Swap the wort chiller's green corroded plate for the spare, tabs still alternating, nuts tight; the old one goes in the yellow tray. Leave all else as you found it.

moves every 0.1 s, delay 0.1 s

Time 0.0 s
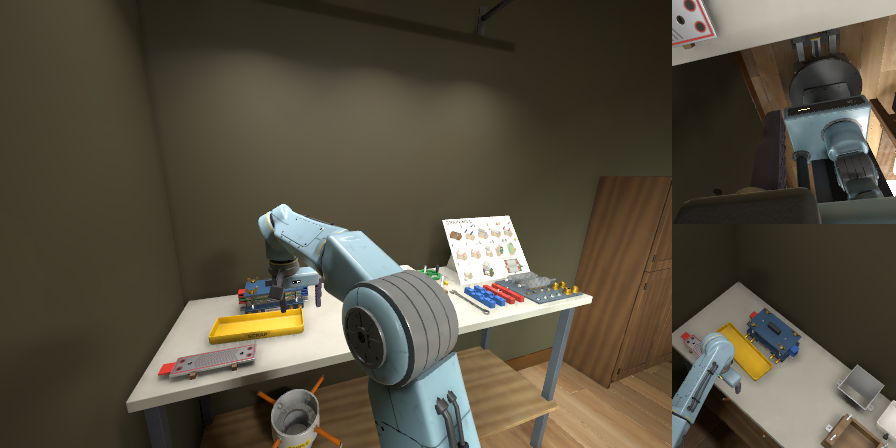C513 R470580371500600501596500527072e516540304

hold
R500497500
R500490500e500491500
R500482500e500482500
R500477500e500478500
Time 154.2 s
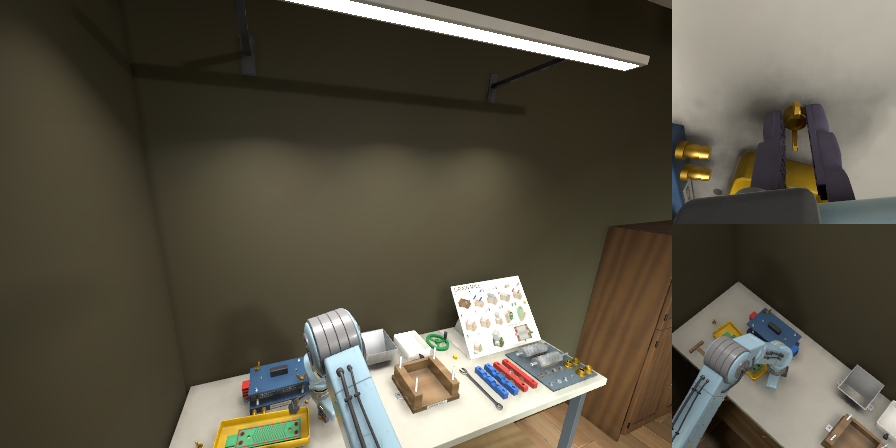C513 R488694398503600503568500427015e498580345

hold
hold
R499490502500498500500
R497479504500496500500
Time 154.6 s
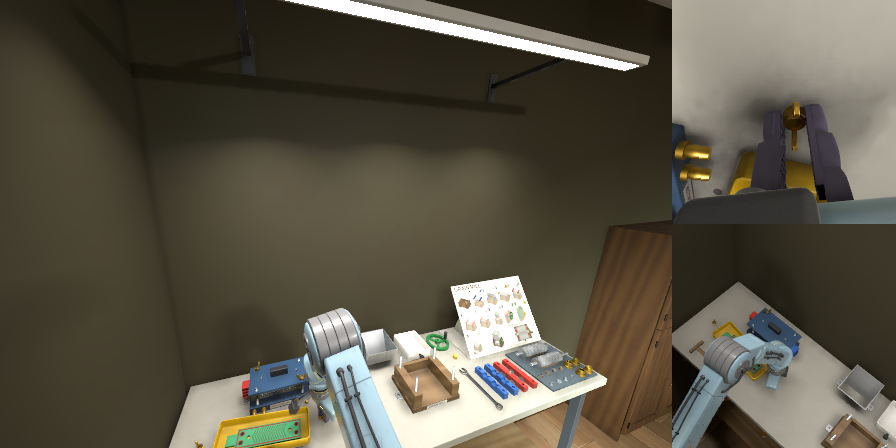C513 R488693398503600503568500427015e498580345

R492469510500490500500
R488462516499484500500
R486460520499481500500
R485461521500480501500
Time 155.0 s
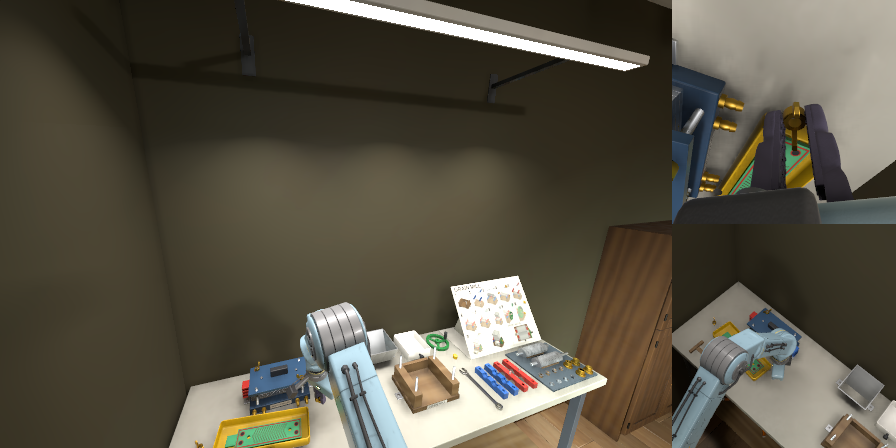C513 R485679403503600502580499440015e500575342

R483467524500477501500
R481476526500474500500
R476487532500468500500
R474496536500465500500
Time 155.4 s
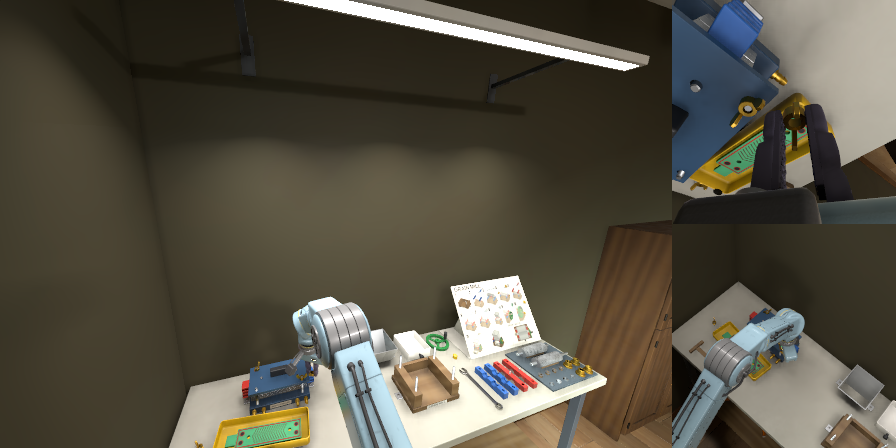C513 R477666414501600503596499474015e502575344

R476501535500467501500
R478503531501470501500
R481504527501474501500
R483506523501478500500
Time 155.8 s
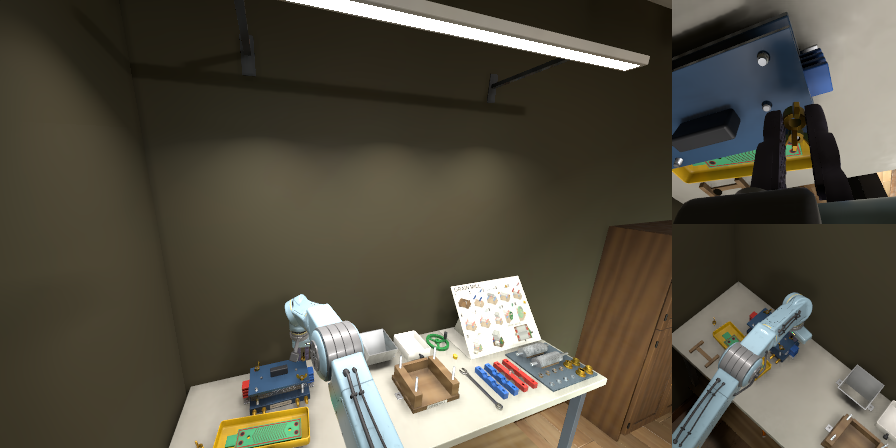C513 R467666428499600503598500521015e500592353

R488506516501484500500
R494502507
R498500502500498501500
hold
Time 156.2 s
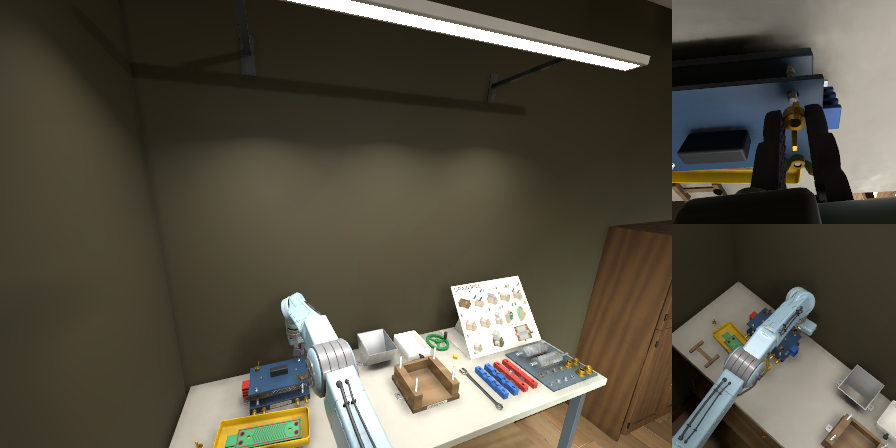C513 R463668434499600504592500539015e497607358

hold
R502505500
R503511500
R502512501
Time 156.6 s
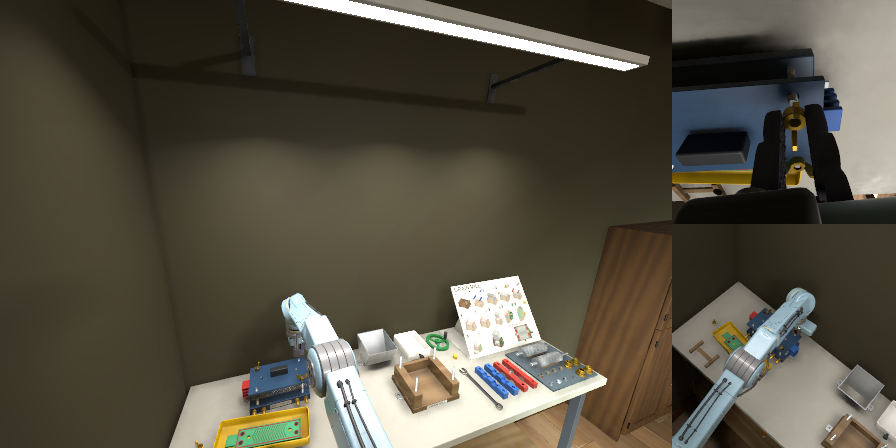C513 R463669434498600504592500539015e497607358

R500509500
hold
R500502500
hold
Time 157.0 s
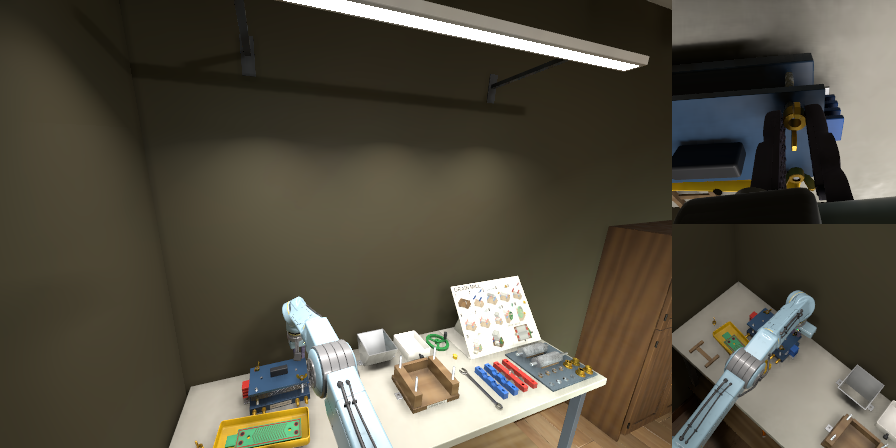C513 R463672434498600504592500539015e497608358

hold
R498500500
R497499500
hold
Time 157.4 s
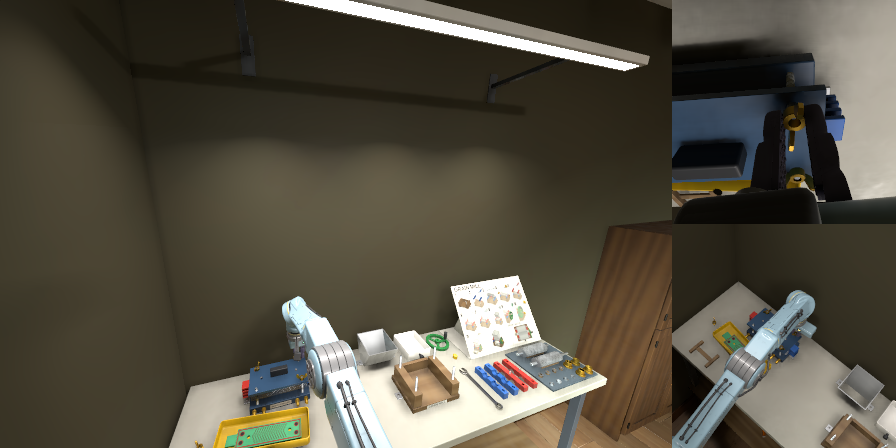C513 R463672434498600503592500539014e497609358

R500501500
hold
R500502500
R500502500
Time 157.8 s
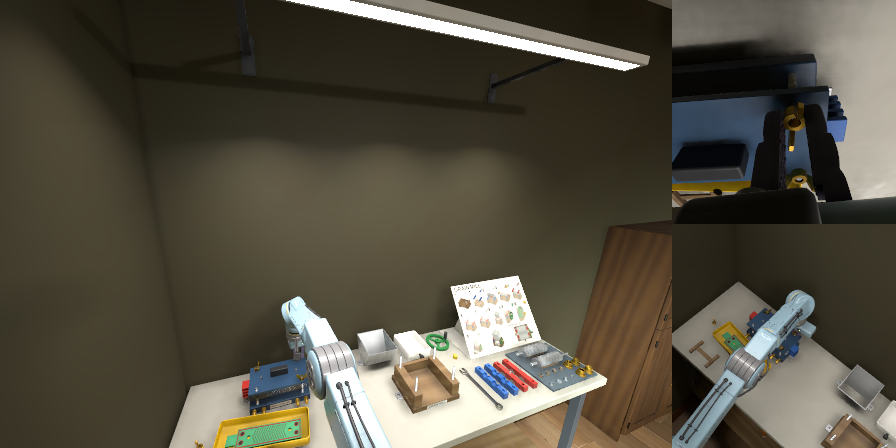C513 R463672434498600503592500539014e497609358

hold
hold
R500501500500500500524
hold
hold
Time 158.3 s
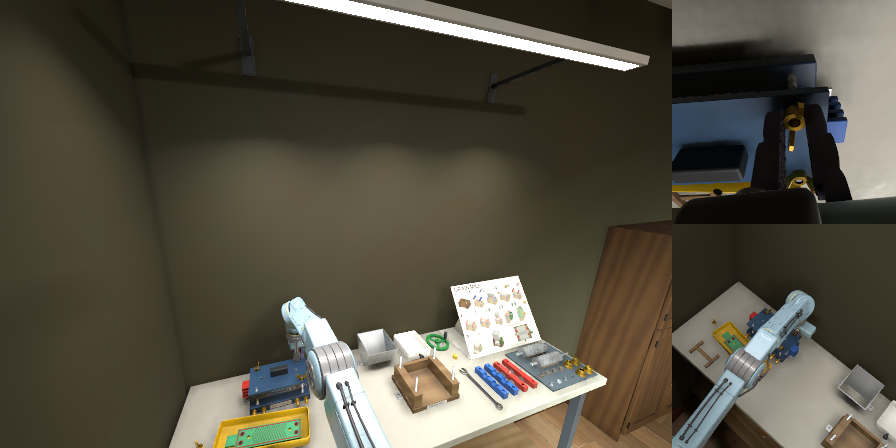C513 R463673434498600503592500539014e497609358

R500500500
hold
hold
R500500502501500500500
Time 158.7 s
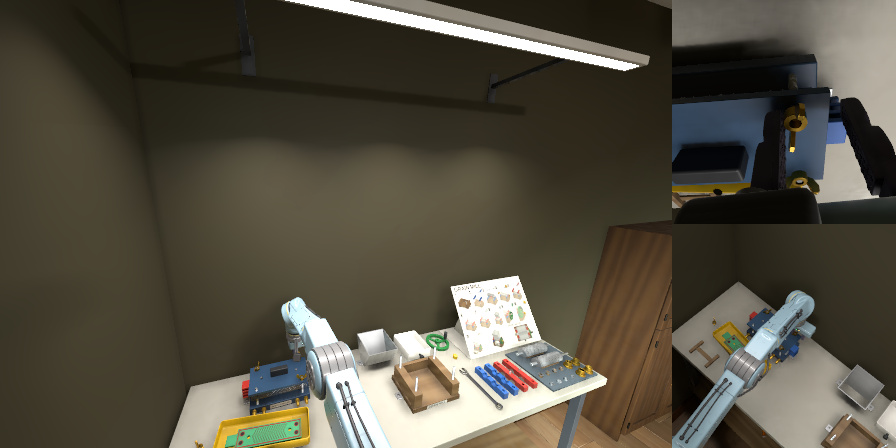C513 R463673434498600503592500539038e497609358

R497499509505500502500
R497499516509500504500
R507499516507500503500
R518500511502500500500
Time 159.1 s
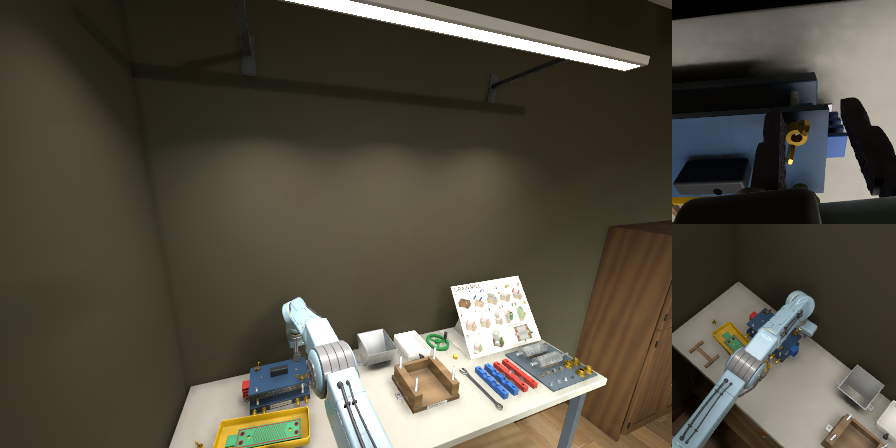C513 R462673438495599511592500539038e497609358

R519500499496500498500
R517500489492500496500
R512500481491500496500
R503500478493500498500
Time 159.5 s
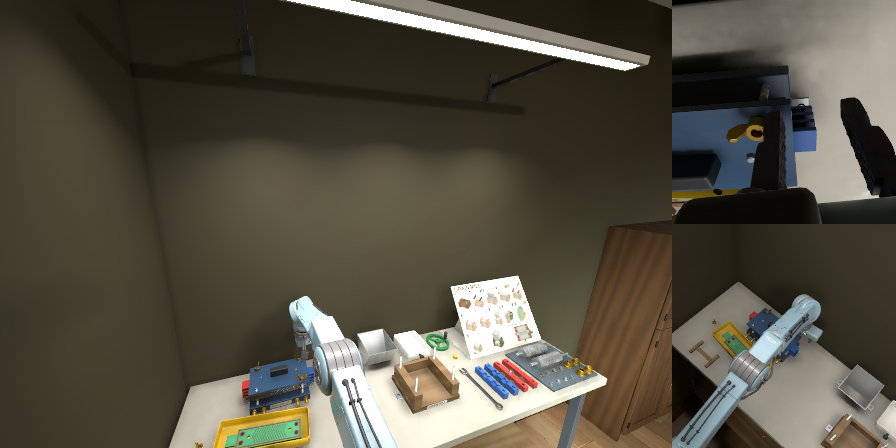C513 R469673436499600505592499539038e501608359

R491499481
R481500488
R479500500502500500500
R481500511504500502500
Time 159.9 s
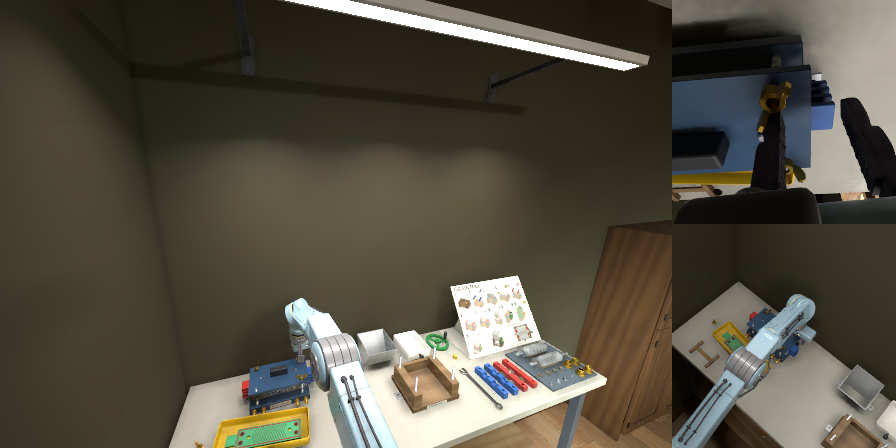C513 R466673430500600501592500539038e499603357

R488501520508500504500
R495501523510500505500
R507500519507500503500
R518500512502500500500
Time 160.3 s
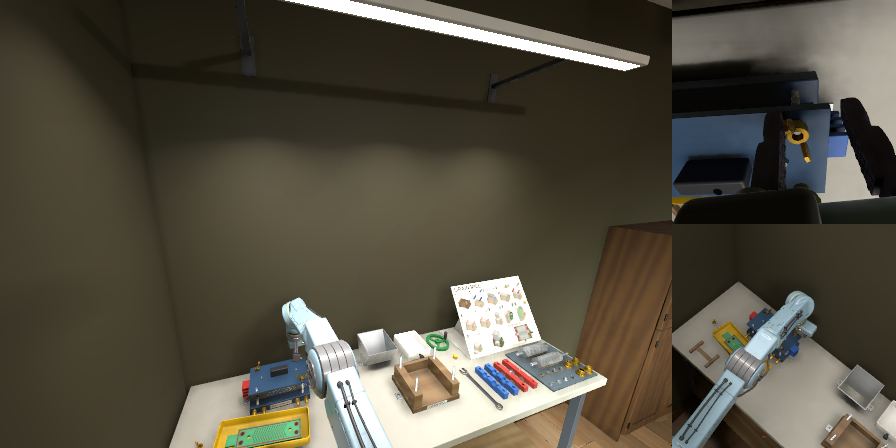C513 R462673438495599511592500539038e497608358

R521500501496500498500
R519500489492500496500
R512500481492500496500
R504500477493500497500
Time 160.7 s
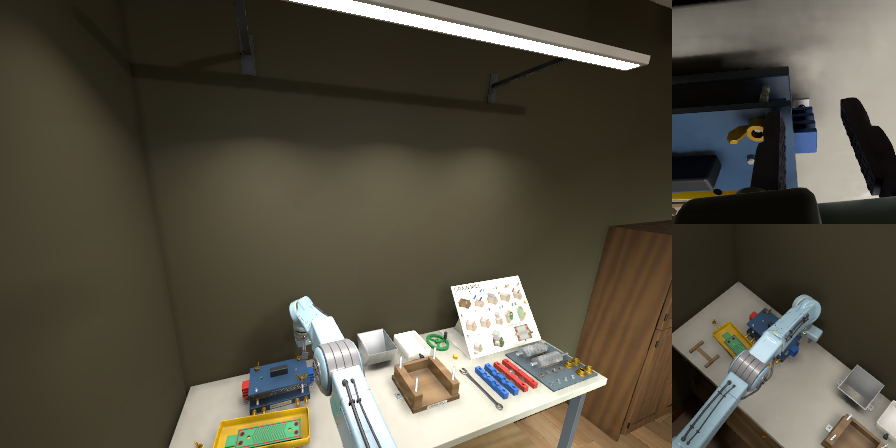C513 R469673436498600505592500539038e500608359

R492500481
R482500489
R479500500502500501500
R481500511504500502500
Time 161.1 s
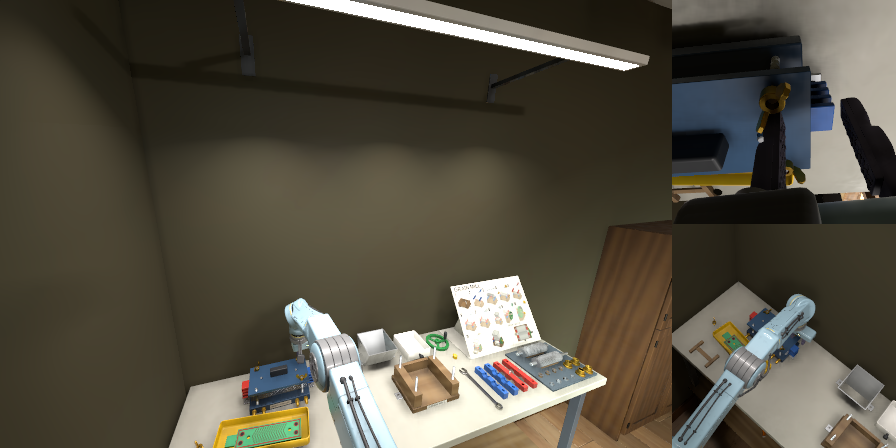C513 R466673430500600501592500539038e499603357

R488501520508500504500
R496502523510499504500
R508500519507500503500
R517500512502500501500
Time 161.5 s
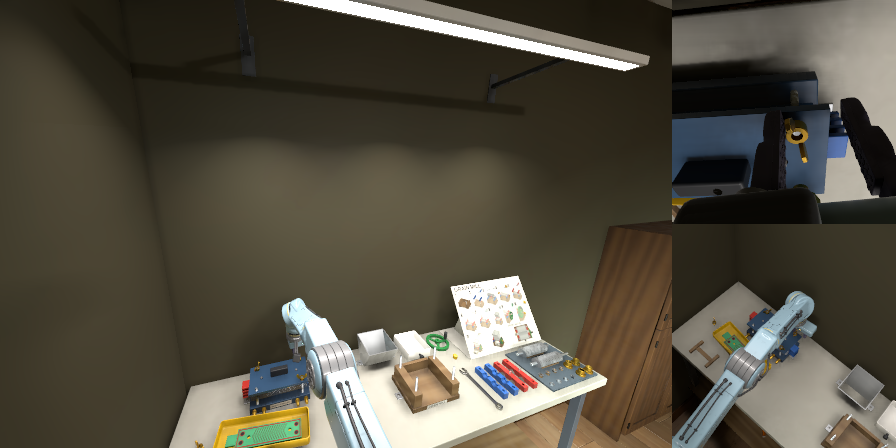C513 R462673438496599511592500539038e497609358

R521500501496500498500
R519500489492500496500
R511501481492500496500
R504500478494500497500
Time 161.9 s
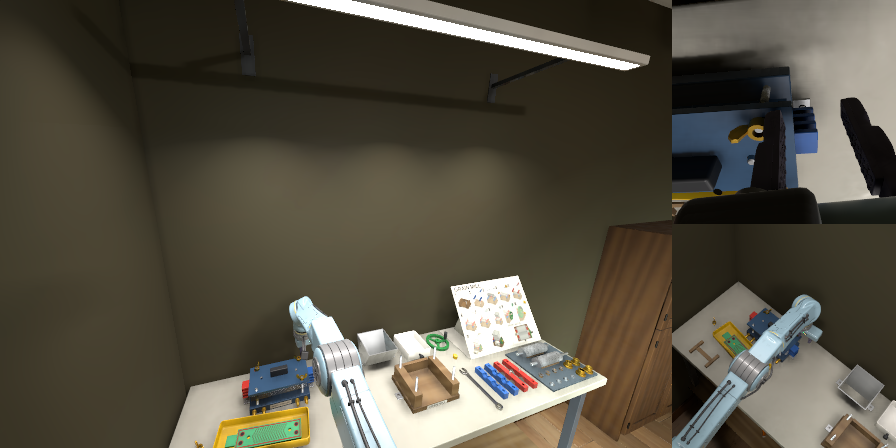C513 R469673436498600505592500539038e500609359

R492500481496500499500
R482500488
R479501500502500501500
R481501511505500502500
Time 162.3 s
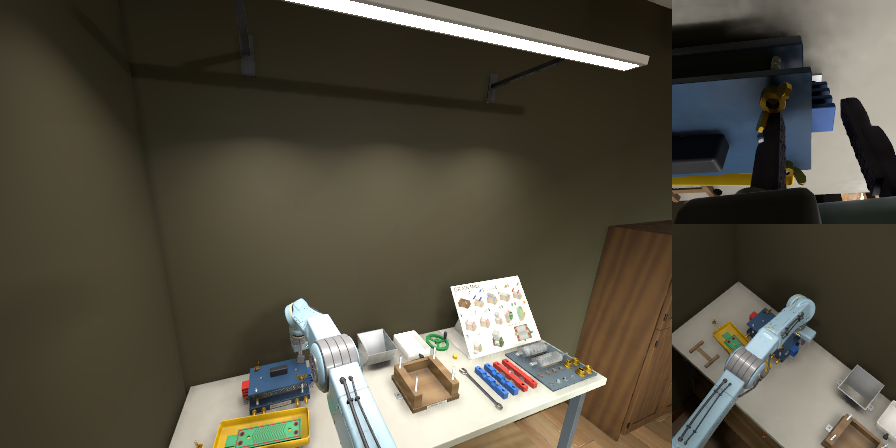C513 R465673430500600500592500539038e499604357

R488500521508500503500
R495501522509500504500
R498500515507500503500
hold
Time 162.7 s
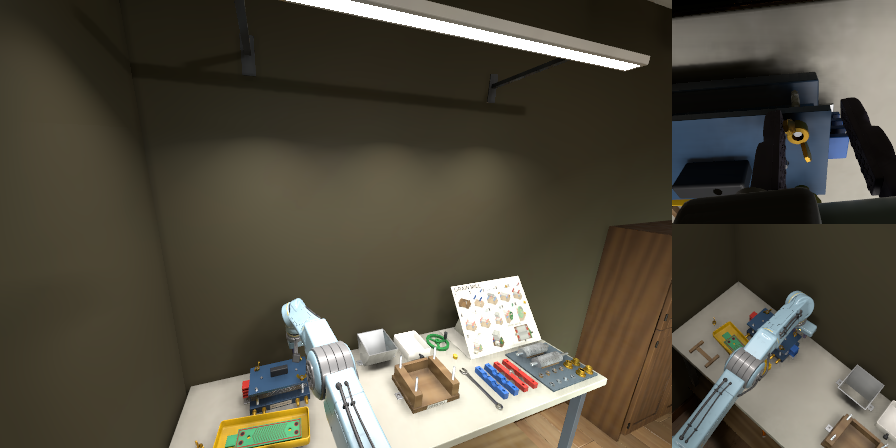C513 R461673438495599511592500539038e497609358

hold
hold
R510500504
R519500506
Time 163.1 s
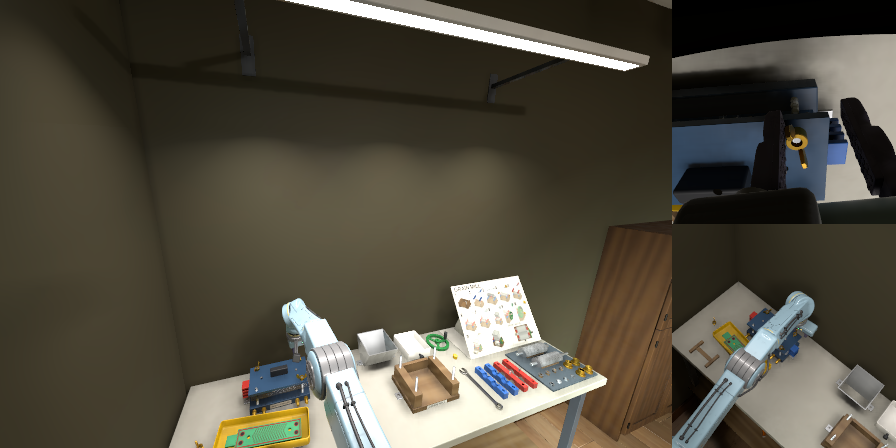C513 R461673438495599512592500539038e497609358

R523500499496500498500
R519500489491500496500
R511501481491500496500
R505501478493500497500
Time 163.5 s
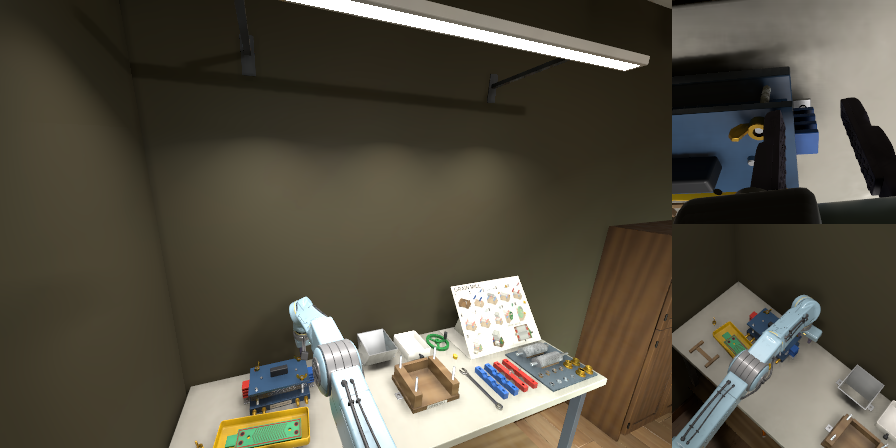C513 R469674436498600504592500539038e500609359

R492499481
R481500489
R479500501502500501500
R482500511504499502500
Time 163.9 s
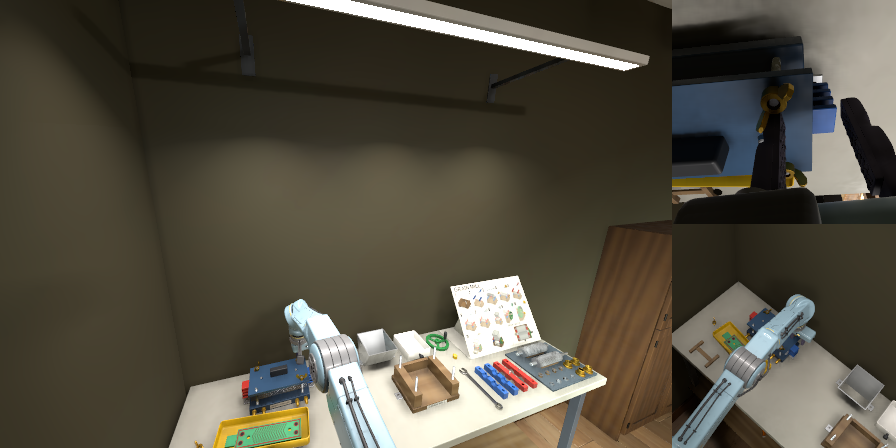C513 R465674430500600500592500539038e498604357

R489500520508500503500
R495500523510500504500
R508500519507500503500
R518500511502500501500
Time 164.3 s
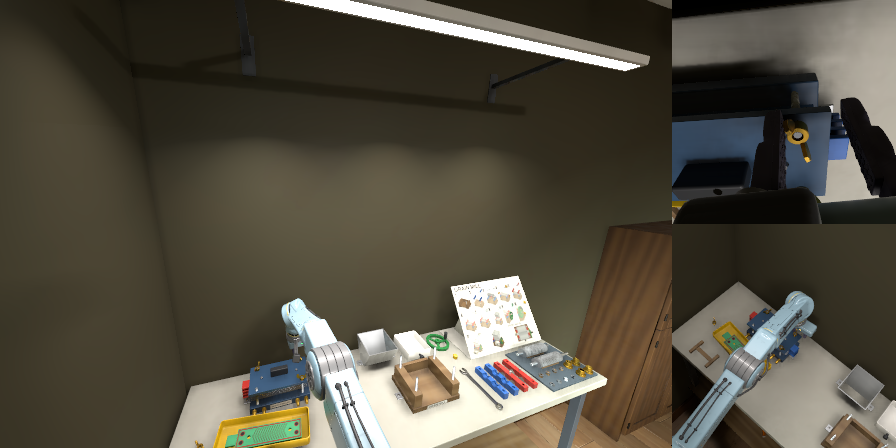C513 R462674438496599511592500539038e497609358

R522500500496500498500
R523498493492500496506
R519489492494500496500
R513480491497499497500
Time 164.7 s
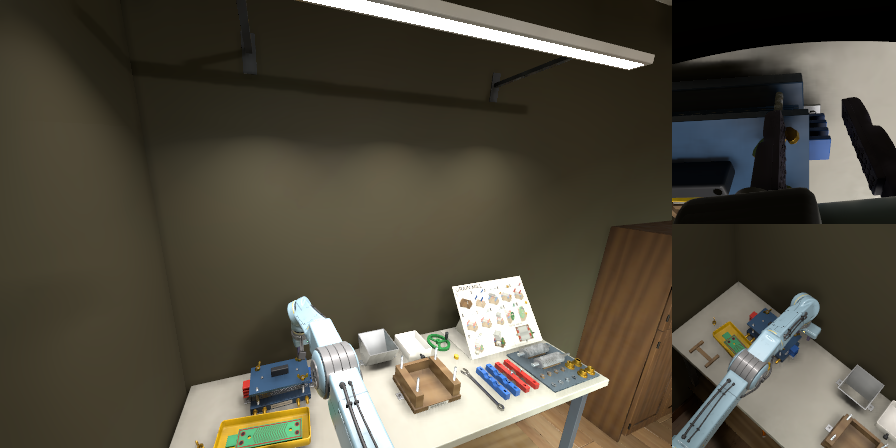C513 R467674437496600506592501540043e500610358

R498477484498493498500
R482478475498484498500
R480484471495473497500
R491503485495468496500
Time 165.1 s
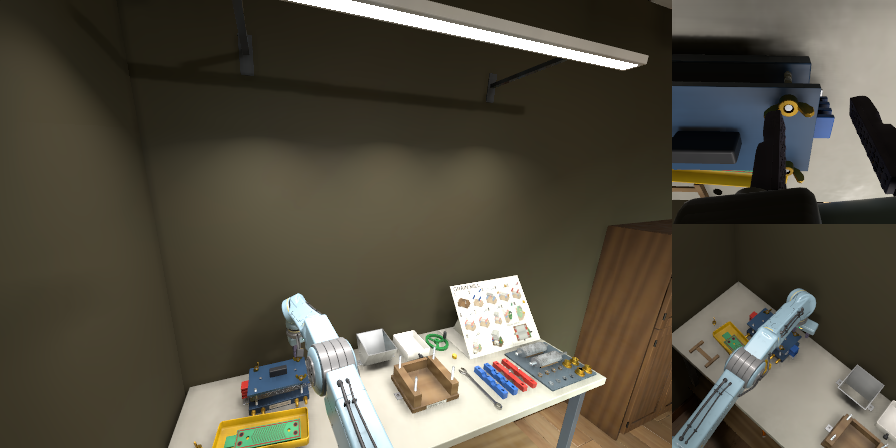C513 R461667433498600505585499553044e497606359

R501519496495478498500
R502517498498491500480
R504511504501499500500
R508505509502500501469
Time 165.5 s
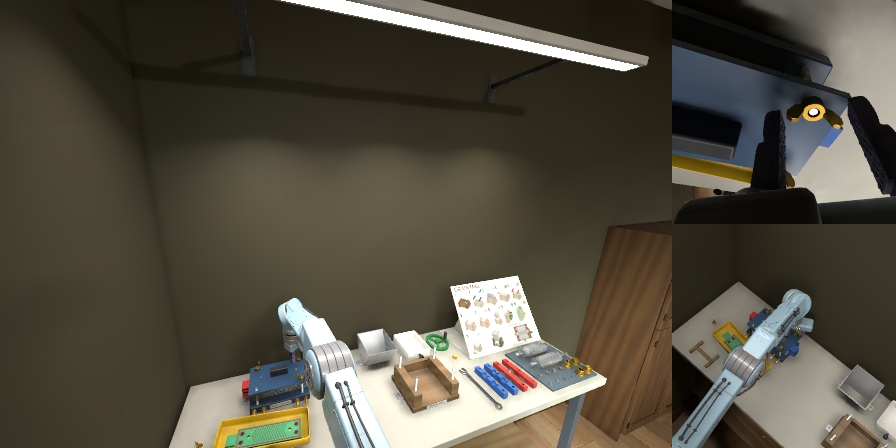C513 R461673431500600500568500574039e496608358

R507501507502500501500
hold
hold
R506500503500504499500
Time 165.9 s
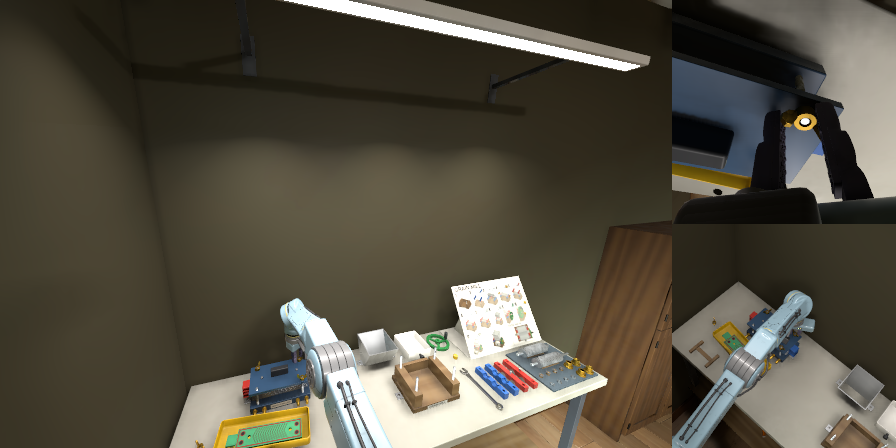C513 R463674433499600503567499574017e497609358

R500500501500518500500
R500500502501533501500
R500500503501540502495
R500500503501541502500
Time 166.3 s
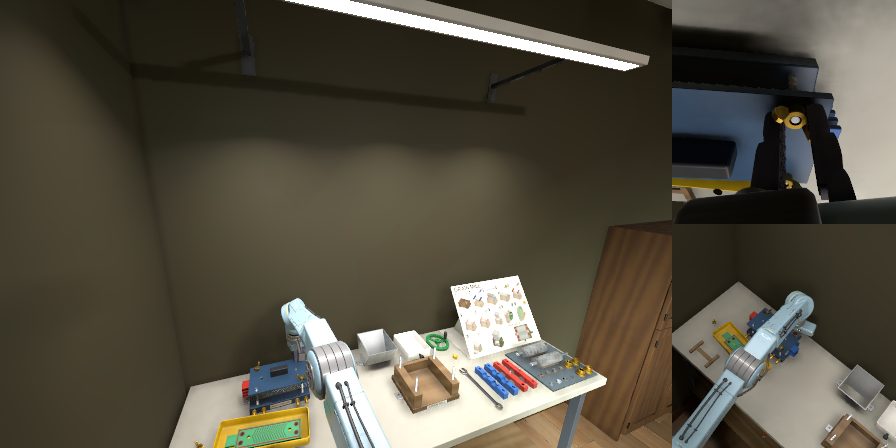C513 R463674433499600504587499549016e497609358

R500500503501541502500
R500500503501541502500
R501500503500541503500
R501500503500542503500e502501501
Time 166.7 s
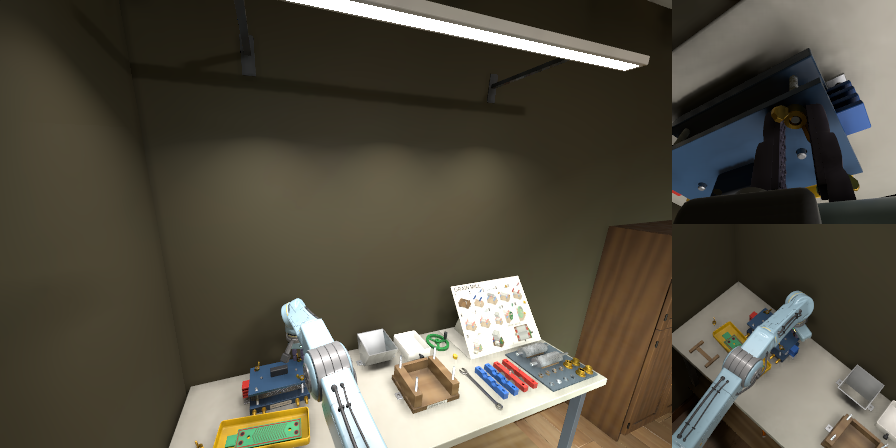C513 R462674434498600505600502492016e495609358

R502500503500542503500
R503500503500541502500
R504500502500530501500
hold
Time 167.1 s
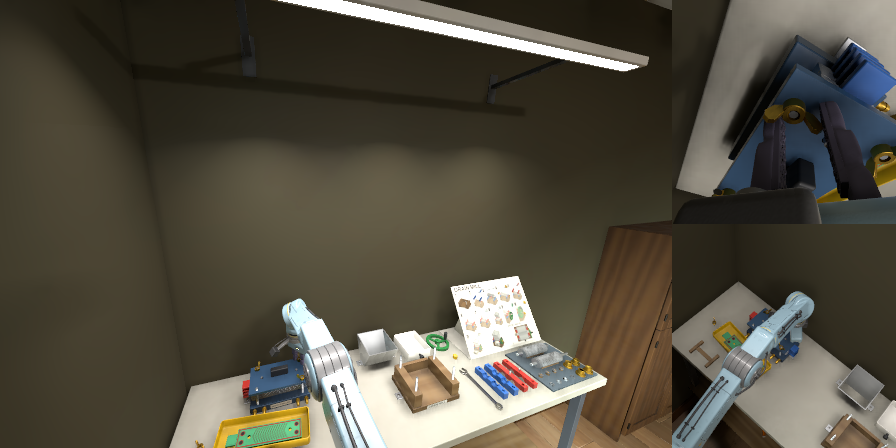C513 R462674435496600505582506442025e495609358

hold
hold
R503500505502485498510
R501498504503471497507
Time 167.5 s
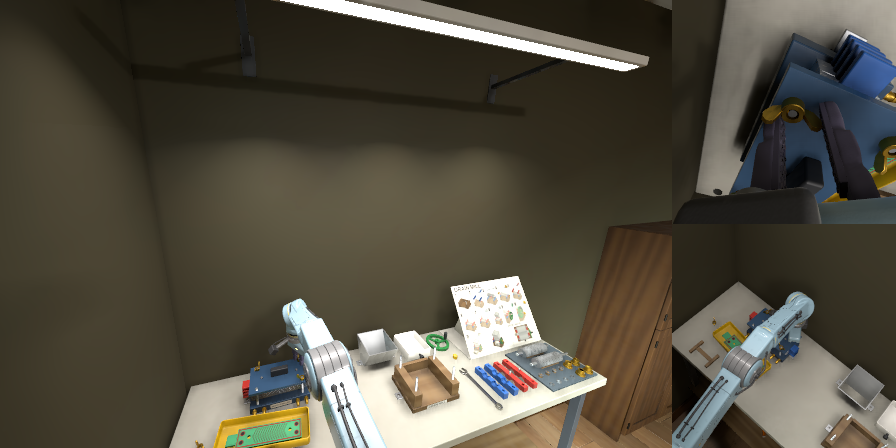C513 R462674435496600505580507440024e495608358

R501493504503476497500
R500487503502487498500
R500481502501492499500
R500479501501491499493
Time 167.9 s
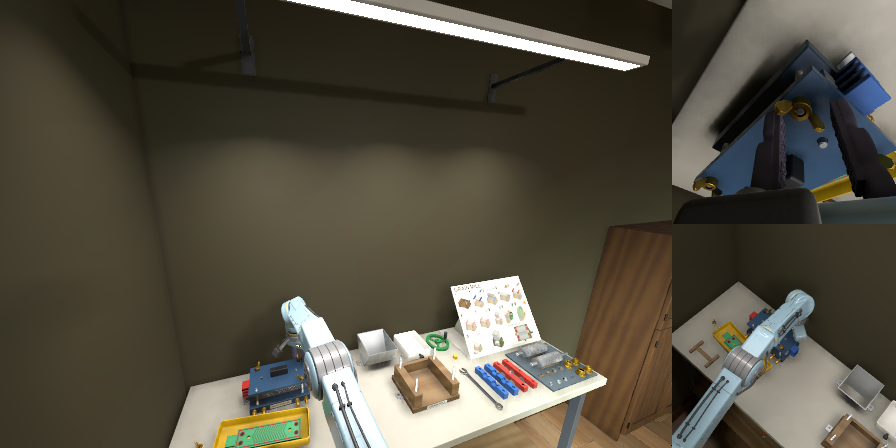C513 R462671435497600507594506466031e496608357

R500485499501485498500
R499495498501479498500
R500504498500480499500
R501507499500486499500
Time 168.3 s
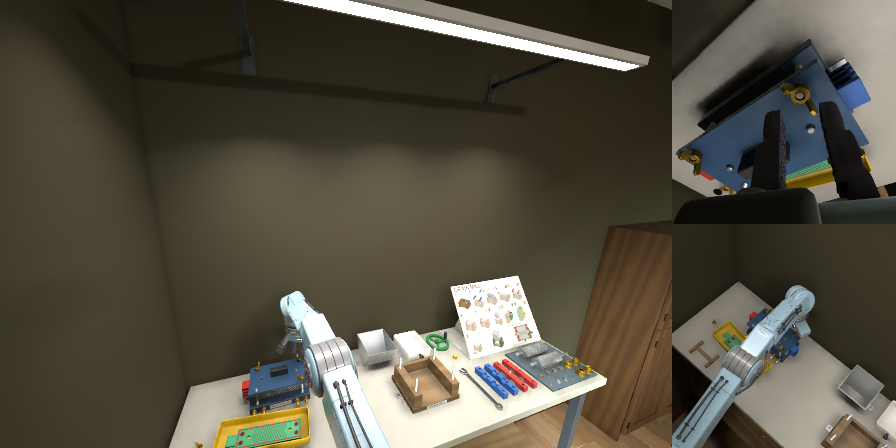C513 R462666435497600507599504490024e496606357

R500506499500492499500
R499502499
hold
hold
